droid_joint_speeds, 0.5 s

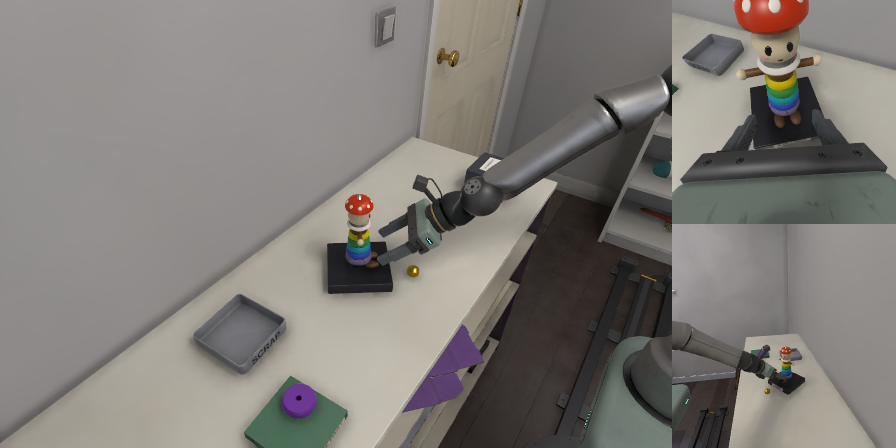R joints 55 40 66 123 30 -8 -74, 602 75 83, 67 42 -62, 53 -85 0, 80. Torso joints 400. Camera 243 680 701, 49 -60 -63, -79 -62 -2

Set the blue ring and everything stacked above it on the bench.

[-0.35, 0.04, -0.24, -0.24, 0.05, 0.03, 0.02, 0.28, 0.000]
